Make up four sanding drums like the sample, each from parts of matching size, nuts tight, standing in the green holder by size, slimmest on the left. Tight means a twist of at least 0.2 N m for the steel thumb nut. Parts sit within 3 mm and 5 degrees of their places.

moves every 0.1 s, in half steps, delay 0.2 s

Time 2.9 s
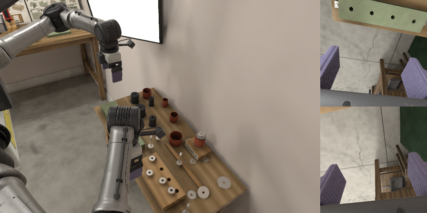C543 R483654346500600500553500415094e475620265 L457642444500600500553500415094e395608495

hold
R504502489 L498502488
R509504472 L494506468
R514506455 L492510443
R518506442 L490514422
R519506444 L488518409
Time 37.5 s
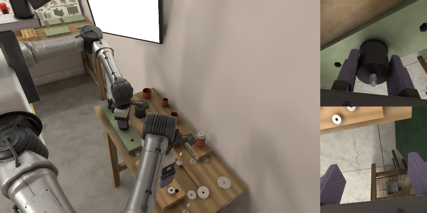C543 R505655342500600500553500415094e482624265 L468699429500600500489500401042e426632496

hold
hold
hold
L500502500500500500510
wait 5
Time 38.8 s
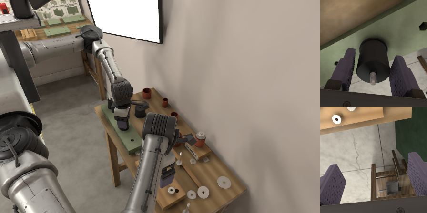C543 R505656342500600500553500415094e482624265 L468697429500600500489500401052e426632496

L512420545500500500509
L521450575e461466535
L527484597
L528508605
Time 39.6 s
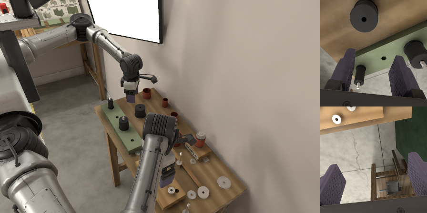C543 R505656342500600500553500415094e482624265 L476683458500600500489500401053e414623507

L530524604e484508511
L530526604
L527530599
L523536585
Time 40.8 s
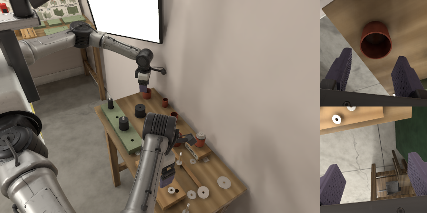C543 R505656342500600500553500415094e482624265 L487699497500600500489500401061e409634510

L512512498
L522522498
L520534497
L512538498
L504536499
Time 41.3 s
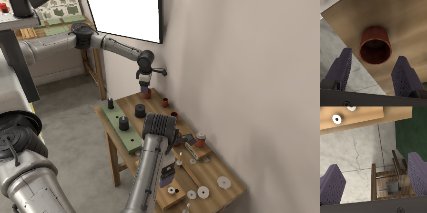C543 R505656342500600500553500415094e482624265 L490702496500600500489500401061e412635508

L500526500e505508495
L500514500
hold
hold
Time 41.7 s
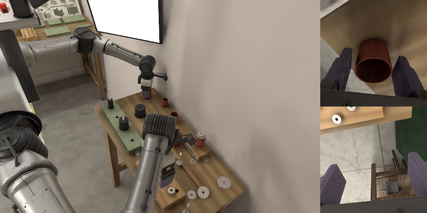C543 R505656342500600500553500415094e482624265 L491709496500600500489500401061e414639506

L500500500500500500480
hold
hold
hold
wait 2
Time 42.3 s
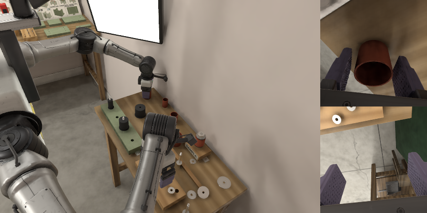C543 R505656342500600500553500415094e482624265 L491709496500600500489500401053e414639506

hold
hold
L500500500500500500495
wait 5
L500474500500500500509
L497444496
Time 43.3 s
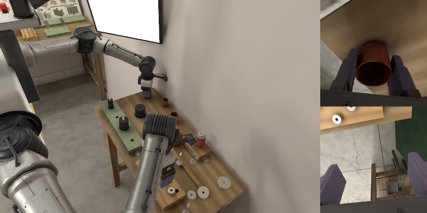C543 R505656342500600500553500415094e482624265 L491709496500600500489500401045e414639506

L495416485
L488408468e492444512
L482410444
L475422427500500502509
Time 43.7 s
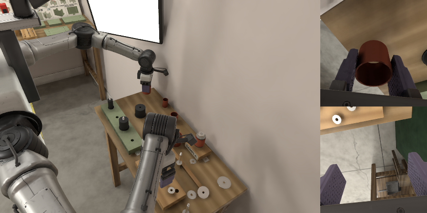C543 R505656342500600500553500415094e482624265 L490696494500600500489500401045e412634508

L470440412
L469454402
L466468396498500500500
L465476394e516480487
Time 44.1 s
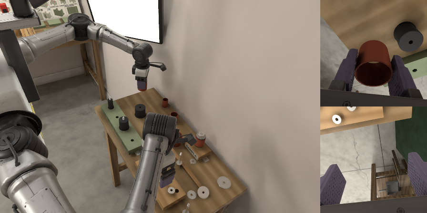C543 R505656342500600500553500415094e482624265 L484680475500600501489501401046e411623509

L465486392e521478482
L465492392e528486477
L463498391
L465504392
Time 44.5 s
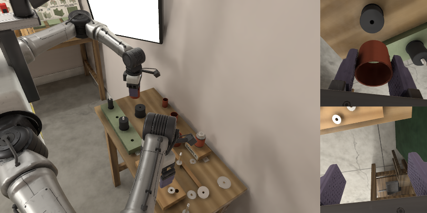C543 R505656342500600500553500415094e482624265 L477677456500600500489500401046e413619507

L469520404
L472534420
L481540449
L491538473
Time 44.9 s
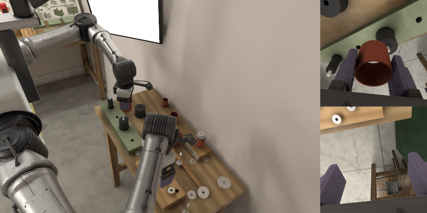C543 R505656342500600500553500415094e482624265 L469680433500600500489500401046e423621499

L496524490
hold
hold
hold
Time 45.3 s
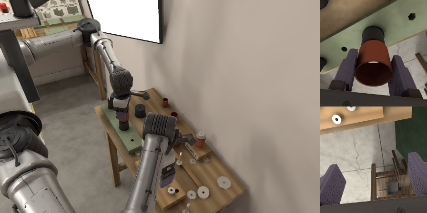C543 R505656342500600500553500415094e482624265 L468685429500600500489500401046e425624497

L502506502
L502510502
L500512500
L500510500
L500510500e502496498
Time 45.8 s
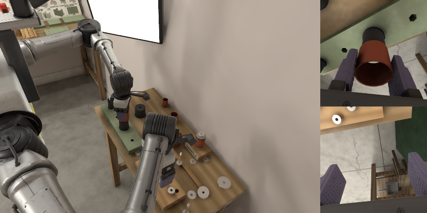C543 R505656342500600500553500415094e482624265 L468686429500600500489500401046e425625497

L500510500e502496498
Re502504500 L498518500e502508498
L498528500
L498540500502500500509
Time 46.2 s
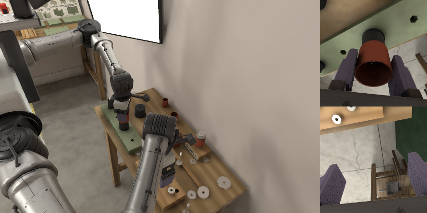C543 R505656342500600500553500415094e482624265 L468688429500600499489499401046e425625497

L496548501
L498542498
L498538500
L500524500
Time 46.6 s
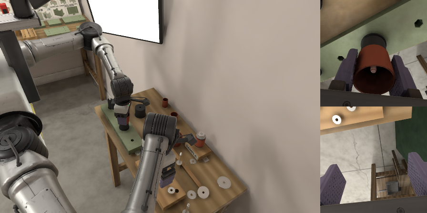C543 R505656342500600500553500415094e482624265 L468694429500600500489500401046e426629496

L502516500
L500510500
L500504500
hold
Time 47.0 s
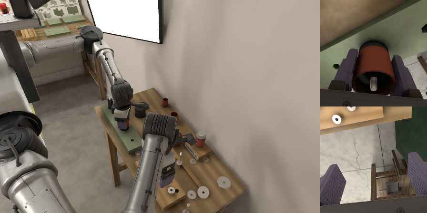C543 R505656342500600500553500415094e482624265 L468701429500600500489500401046e426633496

hold
L502508500500500498500
L502518500
L500520500498500498500
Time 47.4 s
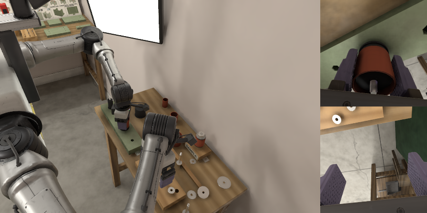C543 R505656342500600500553500415094e482624265 L468701429500600500489500401046e426633496

L500516500
hold
hold
hold
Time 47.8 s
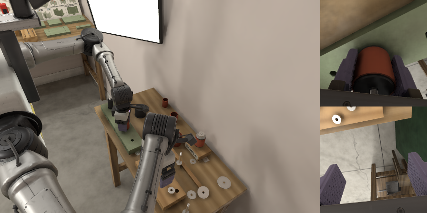C543 R505655342500600500553500415094e482624265 L468704429501600499489499401046e425635496

L500502500500500500510
hold
hold
hold
L500496500
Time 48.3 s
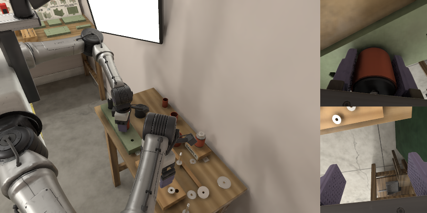C543 R505656342500600500553500415094e482624265 L468705429501600499489499401053e425635496

L500474500500498498500
L502448502501494496500
L505420505501486494500e494446511
L512406512501480492487e490436512
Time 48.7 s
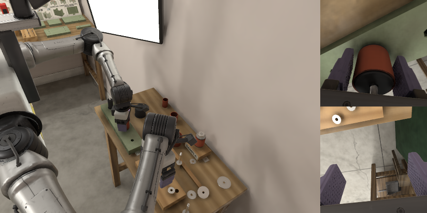C543 R505656342500600500553500415094e482624265 L468701429502600499490499400056e425634496

L530412531500478490500
L552432552500476488500
L565468570500476490500
L572498577502476489500
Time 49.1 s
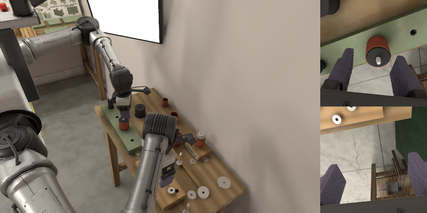C543 R505656342500600500553500415094e482623265 L473683434509600500505500400056e423623499

L577516580502476487500
L577520580504476487500e498514502
L577520582504476487500e505508495
Re500504500 L577522582504476489500
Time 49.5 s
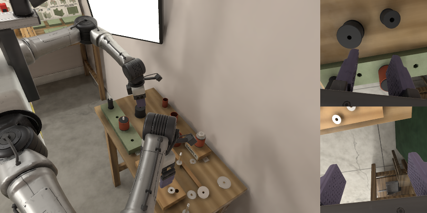C543 R505656342500600500553500415094e482623264 L488683450517599503522499403043e420623501

L575524580504476489500
L575522578506476489500
L567534571506478489500
L557538561506480489500
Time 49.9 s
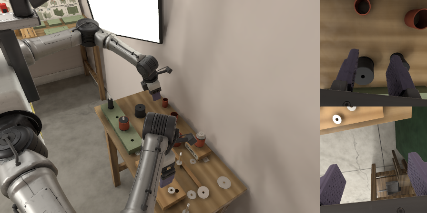C543 R505655342500600500553500415094e482624265 L504687467523597509539500408043e422625500

L535544537505486493500
L515540516503490495500
L505528503
L500510502502498498500
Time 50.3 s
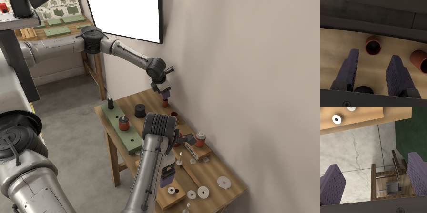C543 R505656342500600500553500415094e482624265 L515696478527595516551500414043e427633495

L500502500
hold
L500504500
L502518502
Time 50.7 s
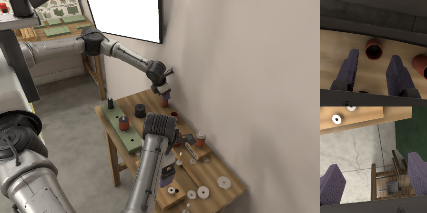C543 R505656342500600500553500415094e482624265 L515697478528595517552500415043e427634495

L505532503
L504542501
L502542500
L500536498e503514493
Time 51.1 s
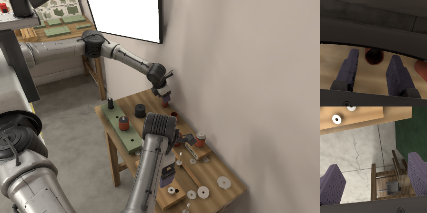C543 R505656342500600500553500415094e482624265 L515702478527595517552500415043e427636494

L500526500
hold
L500504500
hold
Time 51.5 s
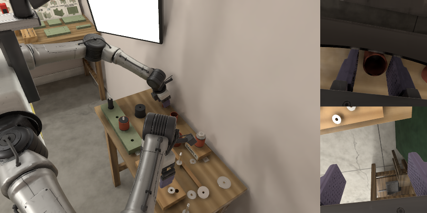C543 R505655342500600500553500415094e482624265 L516709478528595517552500415043e428640492

L500500500500500500480
L500500500
hold
hold
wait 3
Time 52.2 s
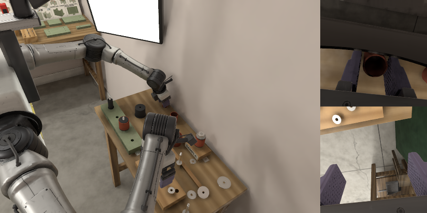C543 R505656342500600500553500415094e482624265 L516709478528595517552500415029e428640492

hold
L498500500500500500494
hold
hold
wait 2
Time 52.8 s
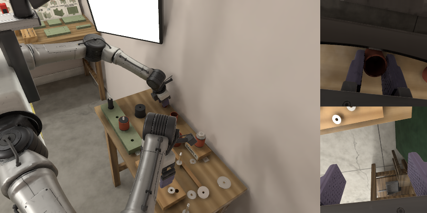C543 R505656342500600500553500415094e482624265 L515709478528595517552500415028e428640492

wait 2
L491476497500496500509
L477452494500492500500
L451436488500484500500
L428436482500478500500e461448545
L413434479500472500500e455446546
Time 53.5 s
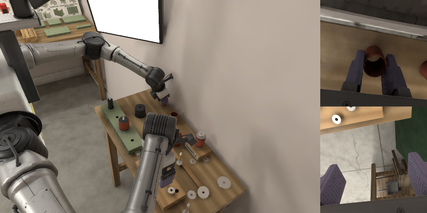C543 R505655342500600500553500415094e482624265 L513704477527595518555500416027e426637495

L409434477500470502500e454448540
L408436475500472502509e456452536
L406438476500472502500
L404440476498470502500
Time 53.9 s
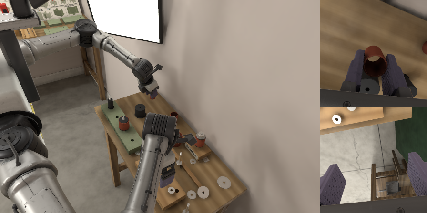C543 R505656342500600500553500415094e482624265 L496690473524594523569500428029e417627504

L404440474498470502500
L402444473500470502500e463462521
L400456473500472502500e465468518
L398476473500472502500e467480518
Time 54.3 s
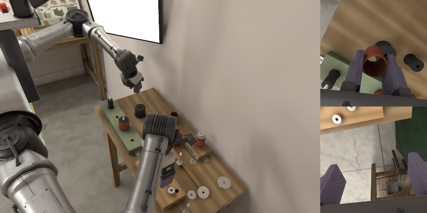C543 R505656342500600500553500415094e482624265 L476677468519594527583500444029e409619510

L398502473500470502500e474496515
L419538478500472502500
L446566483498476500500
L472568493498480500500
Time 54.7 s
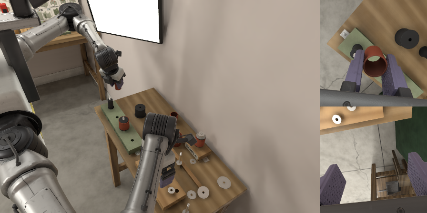C543 R505656342500600500553500415094e482624265 L455671463513594531592500462029e402614514

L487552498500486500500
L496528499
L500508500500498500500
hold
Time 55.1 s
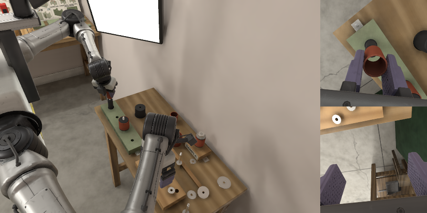C543 R505655342500600500553500415094e482624265 L447684461508594532597500476029e402622515

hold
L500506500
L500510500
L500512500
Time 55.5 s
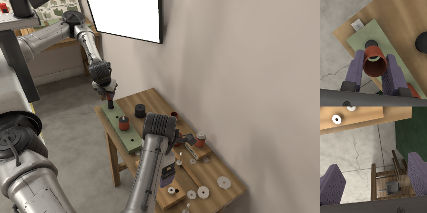C543 R505656342500600500553500415094e482624265 L447685461508594532597500477029e402623514

L500510500
L500510500
L500510500
L500516500
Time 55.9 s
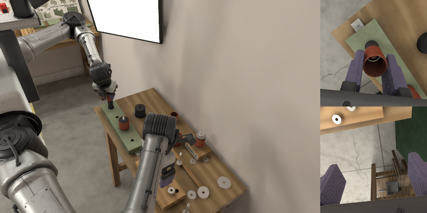C543 R505656342500600500553500415094e482624265 L447687461508595532597500477029e403625514

L500524500
L500534500e506512497
L500538500
L500536500
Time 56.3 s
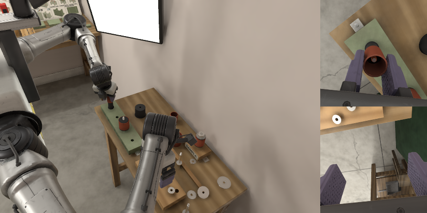C543 R505656342500600500553500415094e482624265 L447692461507594532597500477029e403628514

L500532500
L500526500
L500518500
hold
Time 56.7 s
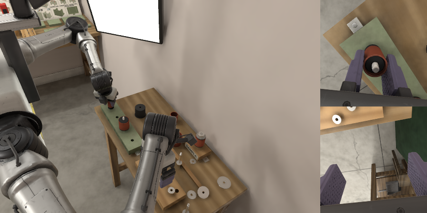C543 R505655342500600500553500415094e482624265 L447698461508595532597500477029e404631514

hold
hold
R502472498 L500506500498500500510
R510452496500500500460 L500500500
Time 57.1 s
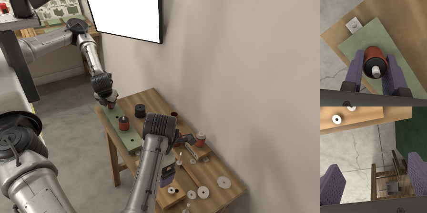C543 R505656342500600500553500415094e482624265 L447700461508594532597500477029e404632513

R534478486500500500460 L500476500
R558522474500500500460 L498446500
R566562470 L492418503494500501500
R562584473 L487400508489500504500e461436521
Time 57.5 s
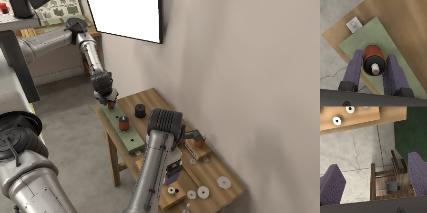C543 R510651340500600500553500415094e483623265 L447697461508595531597500477037e404631514

R557598476500500498460 L476396523487500504500e440434527
R551600477500500498460 L463404535487500504500e422446530
R543598480500500500460 L445422548487500504500e398468534
R536590484 L433442560486500502500e376480534
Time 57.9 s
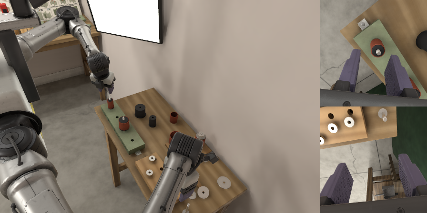C543 R524671333500600500553500415061e481627264 L442674465505597523597500477039e391617519

R525572490 L423468570486500502500
R511552494 L418486575487500504500
R504528497 L418500575487500504500
R502510498 L420506575487500504500
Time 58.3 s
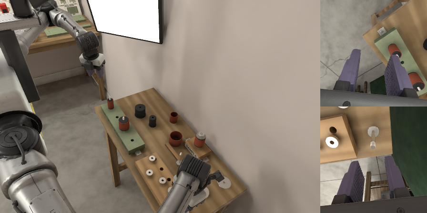C543 R529685331499600500553501415030e482629265 L429666477504599514597499476039e371615525

L423510570487500504500
L432514563489500504500
L449518547490498504500
L467520530
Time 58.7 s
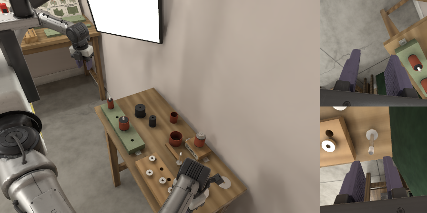C543 R529688331500600500553500415030e482629265 L413667493501600504597500476039e341621525

L486512515498500500500
L497506505
hold
L500500500
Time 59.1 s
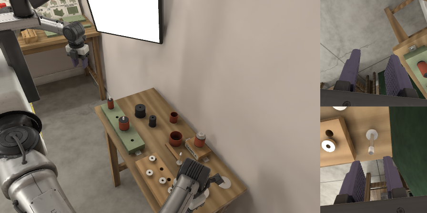C543 R529688331500600500553500415030e482629265 L406670499500600500597500477039e328624523

R502502502
R511512506
R519522513
R519534513
R512542508
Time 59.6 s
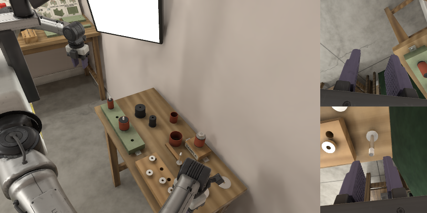C543 R530689331500600500553500415030e483630266 L406670498500600500597500477039e328624523

R507546503
R502544502
R500536500
R500528500
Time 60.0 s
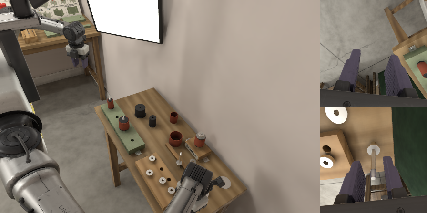C543 R533697333500600500553500415030e486632269 L406670499500600500597500477039e328624523

hold
R500504500
hold
R500500500500500498470
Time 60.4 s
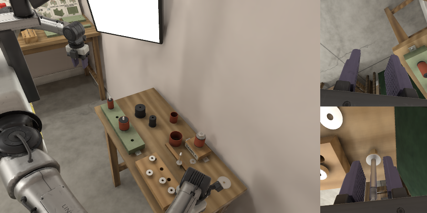C543 R533703333500600500553500415030e487633270 L406670499500600500597500477039e328624523

hold
R500500500
hold
hold
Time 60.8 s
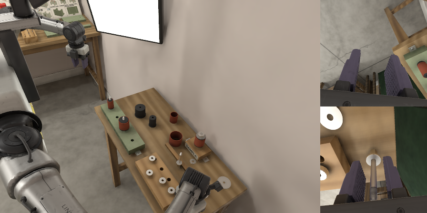C543 R533703333501600500553500415030e487633270 L406670499500600500597500477039e328624523

hold
hold
hold
hold
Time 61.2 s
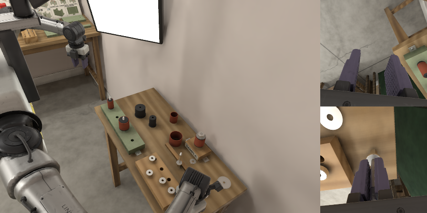C543 R533703333500600500553500415007e487633270 L406670499500600500597500477039e328624523

hold
R500474502500498500500
R497446505500496500500e497482494
R489424516500490500500
R479416530500486500500
R463426553500484502500
